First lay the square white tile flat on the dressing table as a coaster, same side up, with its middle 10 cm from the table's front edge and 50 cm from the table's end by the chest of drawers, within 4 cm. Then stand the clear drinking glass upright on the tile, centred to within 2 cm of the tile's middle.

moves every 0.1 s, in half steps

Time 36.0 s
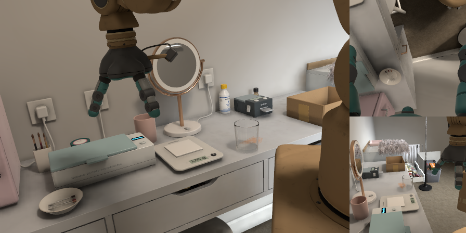C518 R472540403500600500467500406133t500420620i570540620m430540620e543431349

hold
R503500508500512500500t500504500i497498500m503498500
R508500521500530500500t500507500i494496500m506496500
R512500534500554500500t500510500i491495500m509495500
R517502542500574500500t500503501i496498501m504498501
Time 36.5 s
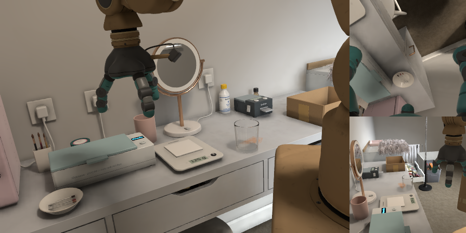C518 R474540408500600500442500418123t500428620i562536620m438536620e543431351

R520502551500588500500t500511502i486492503m514492503
R523502561500592500500t500501499i500500499m500500499
R524502565502590498500t500501498i500500498m500500498
R526502568505590495500t500501500i498499500m502499500
R526502570509592491500t500513501i483490500m517490500
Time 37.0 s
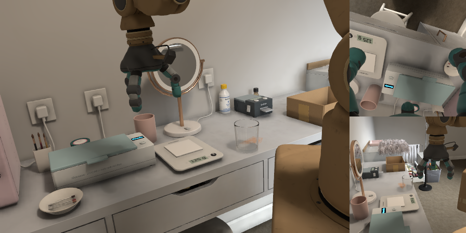C518 R480541424502600501401503488113t500432620i557533621m443533621e541433357

R526502572512592487500t500499500i502501499m498501499
R526502570516590488500t500496499
R526504568518590488500
R526504568522590488500t500497499
R524502567525590489500
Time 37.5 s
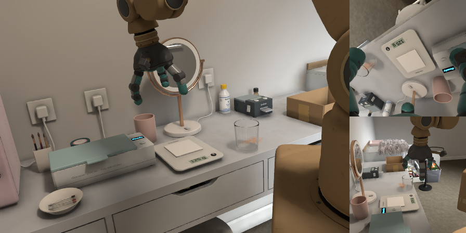C518 R487542443517598508425508566117t500431620i560534620m440534620e536437366

R522502565527590491500
R523502559529588491500
R520502551533586494500
R515500542535586496500
R512500532532574498500
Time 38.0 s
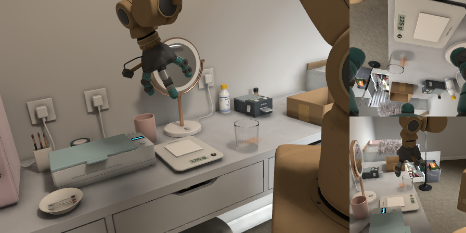C518 R492542457532593515496486599118t500431620i560535620m440535620e532442374

R509500525529558497500
R506500517518534498500
R501500506508514499500
hold
hold
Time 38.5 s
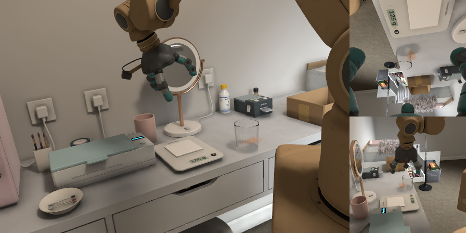C518 R493542460537591518517475595118t500431620i560535620m440535620e530444376

R502502500500500502500
R505516511497500506500
R510534521495502511500
R513552530494504517500
R514564532494506519500
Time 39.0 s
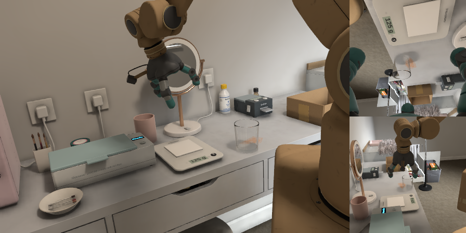C518 R495551464529595514521480596118t500431620i560535620m440535620e531446380

R514570532491506521500
R512572532491506523500
R511574527491506525500
R509574523491506523500
R508576519491506521500
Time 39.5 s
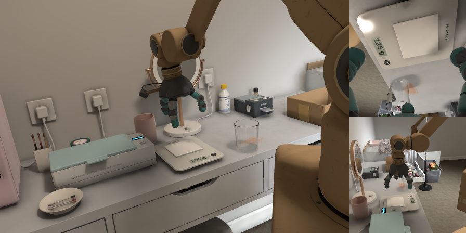C518 R498571472510599505529492595118t500431620i560535620m440535620e531456393

R506576515492506519500
R505572509494504515500
R505566507495504509500
R502552504
R502538502500500502500
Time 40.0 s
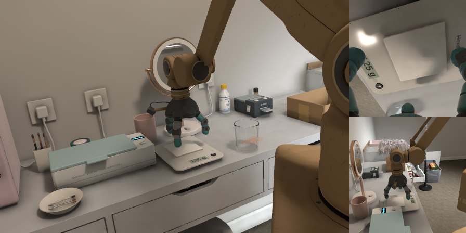C518 R499588474500600500533499595118t500431620i560535620m440535620e531467403

R500520498
hold
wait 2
R500500500
R498504500
R494508499
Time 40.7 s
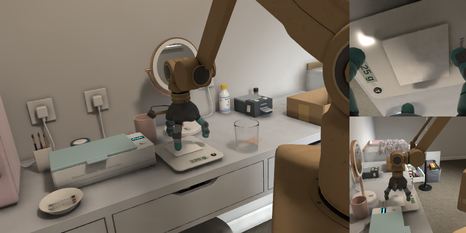C518 R499590474500600501532499595118t500431620i560535620m440535620e530469404

R494508499
R494508499
R494508499500502500500
R494508501
R494506501
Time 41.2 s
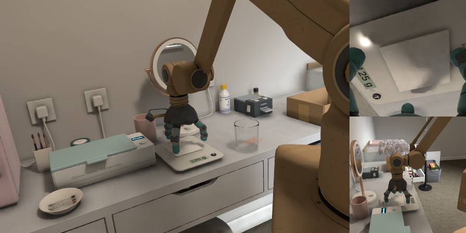C518 R497592474500600501533499594118t500431620i560535620m440535620e529471405

R494506499
R494508499
R494508499
R494508499
R496508500
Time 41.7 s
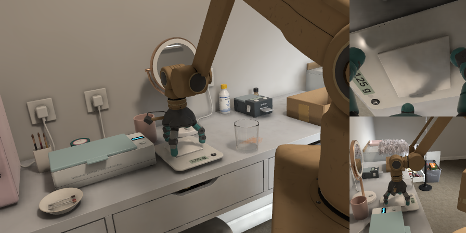C518 R495595474500600501533499594118t500431620i560535620m440535620e528473405

R498508500
R500508500
R500508500
R500508500
R500508498
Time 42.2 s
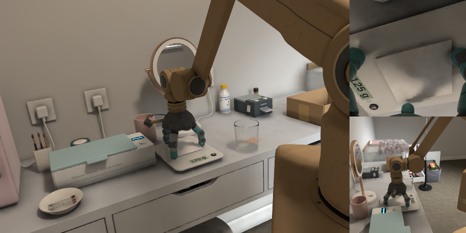C518 R495597474500600501533499594118t500431620i560535620m440535620e527474406

R500506498
R500506500
R500508500
R500500500
Ri499499501
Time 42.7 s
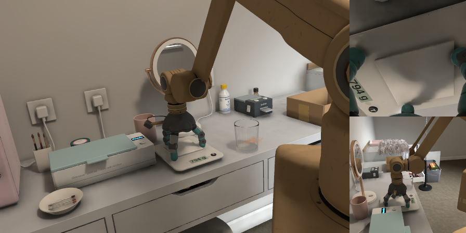C518 R495598474500600501533499594119t500431620i561535619m439535619e527475406

Rm501499501
hold
Rm502499501
hold
Rm501500500
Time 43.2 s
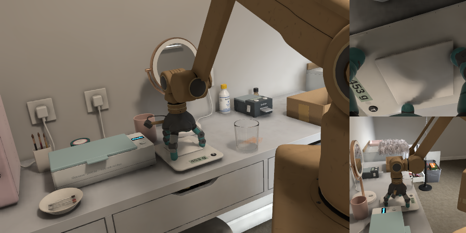C518 R495598474500600501533499594119t500431620i561535620m439535620e527475406

R500500500t500504500i497498500
R500498498t500505500i496498500m499500500
R498496498t500505500
R498498496t500505500i496497500
Rt500505500i495497500
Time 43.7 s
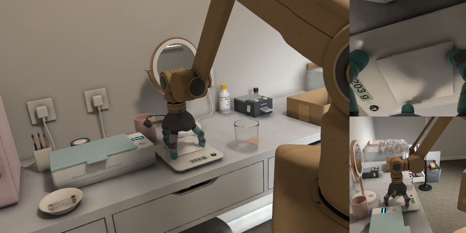C518 R495597473500600501533499594113t500436620i558533620m438536620e527474406

Rt500505500
Rt500505500i500500501
Rt500505500i501500500
Rt500505500
Rt500505500
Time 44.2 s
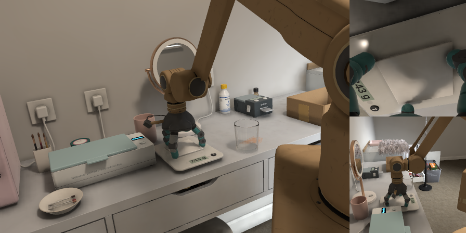C518 R495597473500600501533499594108t500443620i556532620m438536620e527474406

Rt500505500
Rt500505500
Rt500505500
Rt500505500
Rt500505500
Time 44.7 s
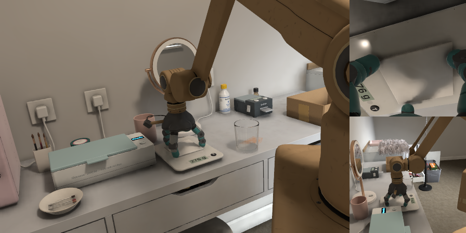C518 R495597473500600501533499594104t500450620i556533619m438536620e527474406

Rt500505500
Rt500505500
Rt500505500
Rt500505500
Rt500503499i496497501m504498501
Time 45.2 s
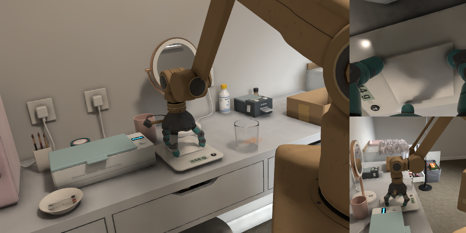C518 R495597473500600500533500594101t500454620i557533619m438536620e527474406

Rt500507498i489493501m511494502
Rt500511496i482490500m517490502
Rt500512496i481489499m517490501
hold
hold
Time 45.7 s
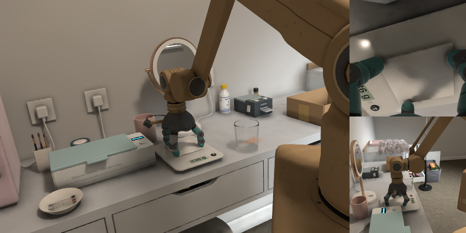C518 R495597473500600501533499594098t500455619i557533619m442533620e527474406

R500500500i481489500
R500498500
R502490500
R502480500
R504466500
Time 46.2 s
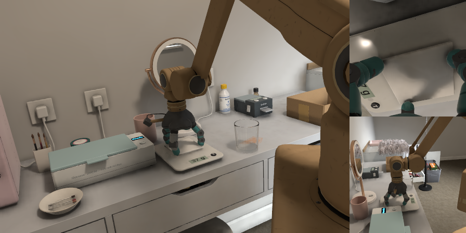C518 R495595473500600501533499594098t500455619i557533620m442533620e528473405

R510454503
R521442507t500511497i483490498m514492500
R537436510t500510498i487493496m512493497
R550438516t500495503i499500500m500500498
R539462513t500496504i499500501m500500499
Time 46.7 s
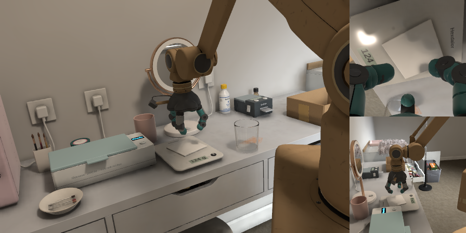C518 R502581475500600501533499594057t500469616i535520618m461523620e534463401

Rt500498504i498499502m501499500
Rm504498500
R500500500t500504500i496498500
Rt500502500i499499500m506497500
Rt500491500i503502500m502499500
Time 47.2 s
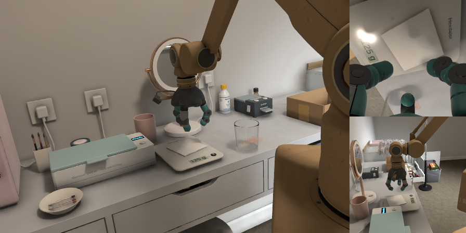C518 R504579476500600501533499594056t500468620i534519620m462522620e535462401

Rt500486500i506504500m498501500
Rt500484500i509505500m493504500
Rt500486500i510506500m491505500
Rt500488500i511506500m489506500
Rt500488500i511506500m489506500
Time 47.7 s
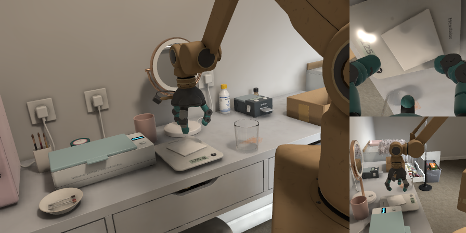C518 R504579476500600501533499594081t500448620i544525620m456525620e535462401

Rt500488500i511506500m489507500
Rt500488500i511506500m489506500
Rt500489500i510506500m490506500
hold
Ri504502499
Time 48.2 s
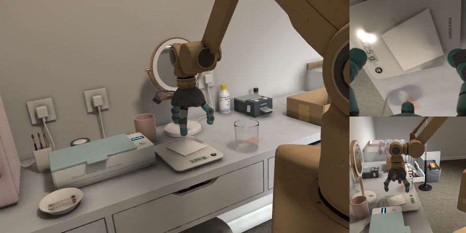C518 R504579476500600501533499594114t500432620i558534620m442534620e535462401

Rt500499499
hold
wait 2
R483506492500492500500
R469518486500484500500
R471540487500482500500
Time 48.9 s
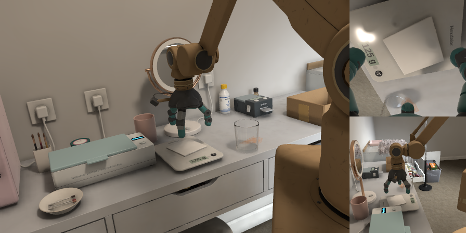C518 R501581475500600501528499596117t500431619i560535619m440535620e533463401

R485556492500482500500
R494554497500480500500
R498540500500482500500
R500520500500490500500
hold
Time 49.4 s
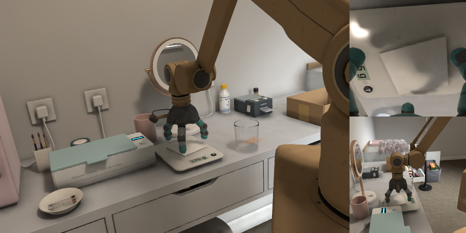C518 R499592474500600501513499599117t500431619i560535619m440535620e530470405

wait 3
R500500500
R500504498
R502506498
R502508500
R502508500
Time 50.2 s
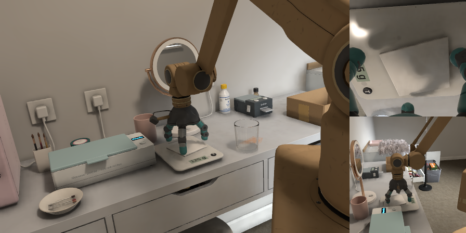C518 R499593474500600501513499599117t500431619i560535619m440535620e530471405

R500508500
R500508500
R500508500
R502508500
R502508500
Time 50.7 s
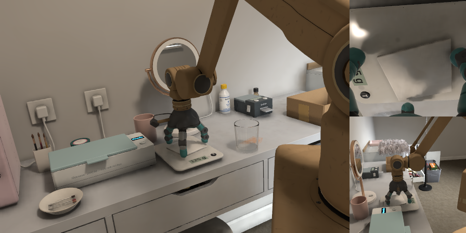C518 R499596474500600501513499599117t500431619i560535619m440535620e530473406

R500508500
R500508500
R500508498
R500508498
R500508500
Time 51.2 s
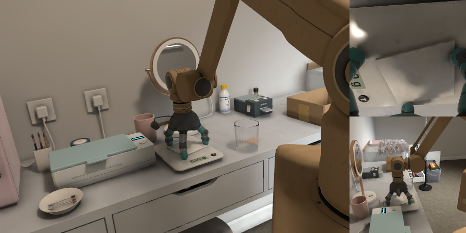C518 R499598474500600501513499599118t500431619i560535619m440535620e529474407

R500498500
R500498500m501500500
Ri499500501
hold
hold
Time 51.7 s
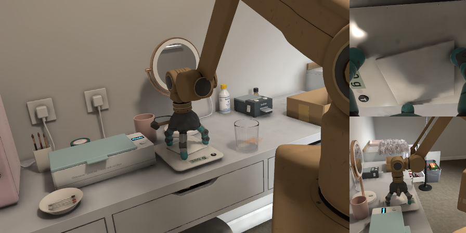C518 R499597474500600501513499599119t500431619i560535619m439535620e529474407

hold
R500500500t500503500i498499500m502499500
R500498500t500506500i496497500m505497500
hold
Rt500506500i495497500m505497500
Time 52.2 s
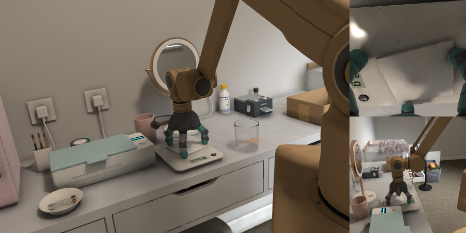C518 R499597474500600501513499599112t500435619i558534619m442533619e529474407

Rt500506500i495497500m505497500
Rt500506500i495497500m505497500
Rt500506500i499500500m505497500
Rt500506500m501499500
Rt500506500
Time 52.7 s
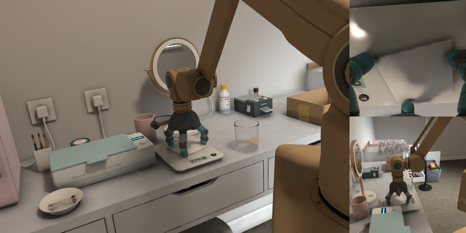C518 R499597474500600501513499599102t500444619i556532619m445532619e529474407

Rt500505500
Rt500505500
Rt500505500
Rt500505500
Rt500505500
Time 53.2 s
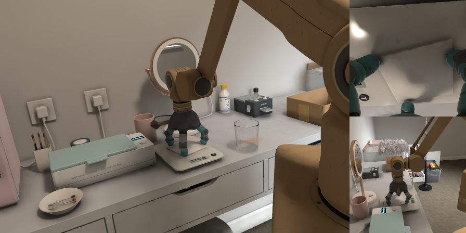C518 R499597474500600501513499599099t500449619i556533619m445532619e529474407

R500502500500500500500t500505500
Rt500505500
Rt500502500i496497501m505497501
Rt500507499i489494501m511493501
Rt500511497i482490500m518490500
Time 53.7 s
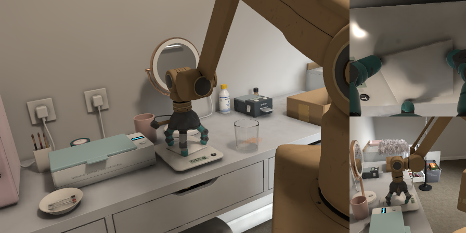C518 R499597474500600500513500599098t500451620i556533619m445532619e530474407

Rt500513497i481489499m519489499
R500502500
hold
hold
R500500500
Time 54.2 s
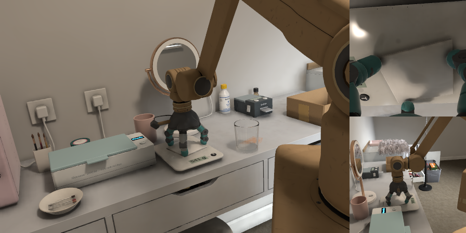C518 R499597474500600500513500599097t500451619i556532619m445532619e529474407

R500496500
R500488500
R502476500
R506462501
R512450503
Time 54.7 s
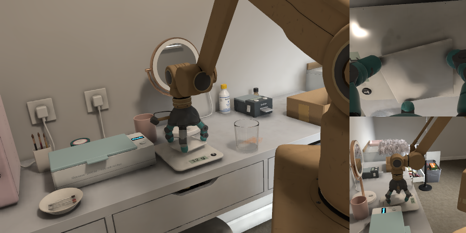C518 R500593474500600501513499599097t500451619i556532619m445532619e530471405

R525438509
R541434513
R560436519
R576442525
R587454530
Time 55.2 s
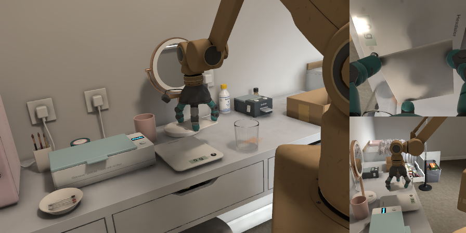C518 R512577478500600501513500599097t500451619i556532619m445532619e539460401

R593466533
R597478534
R599484534
R601488534
R601492534
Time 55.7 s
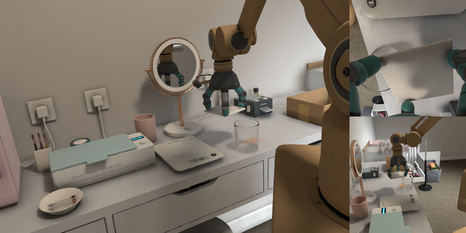C518 R537571487499600500513500599097t500451619i556532619m445532619e551458402

R599498534
R599502534
R599508534
R599514534
R597522534
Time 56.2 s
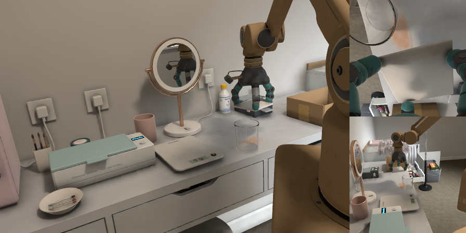C518 R564572496499600500513500599097t500451619i556532619m445532619e563464407

R595530533
R589542531
R581554528
R566564522
R548570516
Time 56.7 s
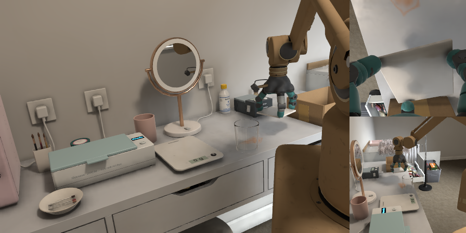C518 R586585504500600500513500599097t500451619i556532619m445532619e574477415

R531566510
R517558506
R508544503
R502532500
R500518498
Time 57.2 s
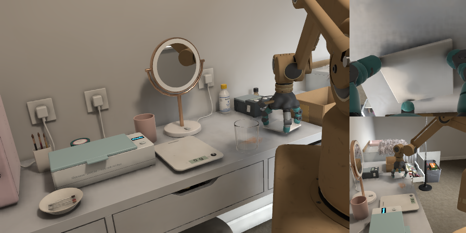C518 R591599506500600501513499599097t500451619i556532619m445532619e576488419

hold
hold
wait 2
R500498500
R500502500
R500506500
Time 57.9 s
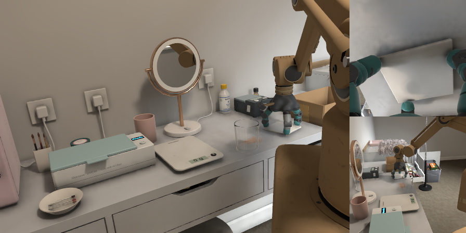C518 R591601506500600501513499599097t500451619i556532619m445532619e576489420

R500508500
R500506500
R500498500
hold
hold
hold
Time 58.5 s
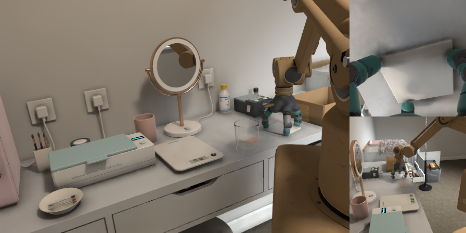C518 R591602506500600501513499599097t500451619i556532619m445532619e576490420

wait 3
Rt500509498i484491500m516491500
Rt500495502i493496502m506496502
Rt500483501i503502501m496502501
R500500498t500478500i507504500m492505500
Rt500478498i509505499m489506499
Rt500487498m491505498
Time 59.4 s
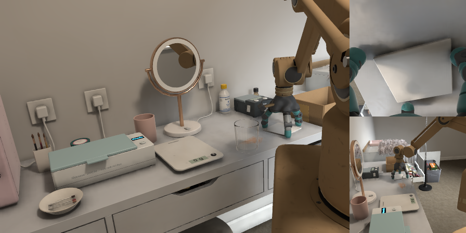C518 R591601506500600501513499599121t500429620i561535620m438536620e576490420

Rt500496499m497502499
Rt500501500i501500500
Rm501499500
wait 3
R500490500
R498476500
R495460495
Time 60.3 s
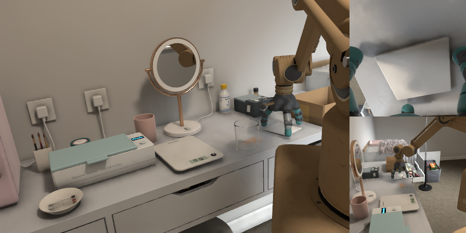C518 R591599506500600501513499599124t500428620i563536620m437536620e576488419

R487446490
R474436481
R459430469
R445434457
R433446450
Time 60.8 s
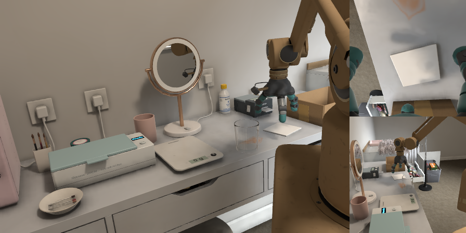C518 R582583500500600501513499599124t500428620i563536620m437536620e572472412

R426460445
R422470442
R420478442
R420484442
R428490447
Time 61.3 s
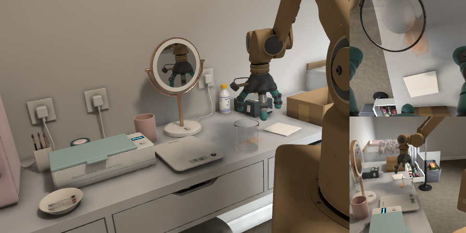C518 R562576485500600501513499599124t500428620i563536620m437536620e562459403

R439494454
R452498464
R463498471
R478498483498500500500
R491498493
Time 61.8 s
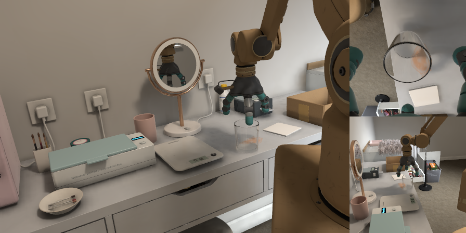C518 R550575476500600501513499599124t500428620i563536620m437536620e557454399

hold
hold
R502514500t500502500i499499500m502499500
R502532500t500505500i496498500m504498500
R502546500t500505500m504498500
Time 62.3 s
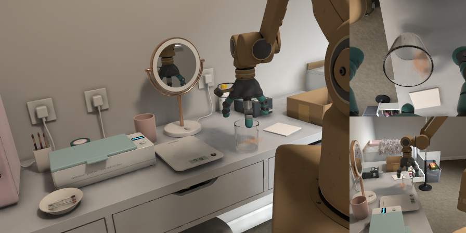C518 R550578476500600500513500599120t500430620i562536620m439535620e556456401

R500550500t500505500i496498500m504498500
R500546500t500505500i496498500m504497500
R500534500i496498500
R500518500t500502500i499499500
Rt500506501i493496501m507496501
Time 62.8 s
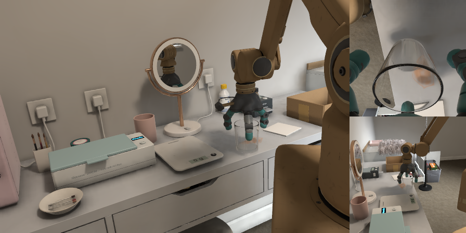C518 R550588476500600500513500599108t500436620i556533620m444532620e556463406

Rt500501500i499499500m501499500
Rt500499500
Rt500500499i501500499m500500499
Rt500504500i497498500m504498500
hold
Rt500505500i496498500m505497500
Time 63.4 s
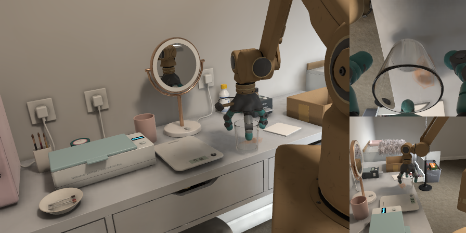C518 R550588476500600500513500599099t500441620i553530620m448530620e556463406

Rt500505500i496498500m504498500
Rt500505500m504498500
Rt500505500i496498500m504497500
Rt500505500i496498500m504497500
Rt500505500i496498500m504498500
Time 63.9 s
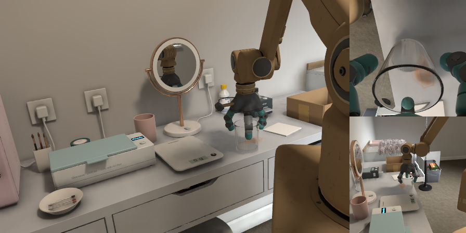C518 R550588476500600500513500599087t500448620i548528620m454527620e556463406

Rt500505500i496498500m504498500
Rt500505500i496498500m504497500
Rt500505500i496498500m504497500
Rt500505500i496497500m504497500
Rt500500499i496497500m504497500
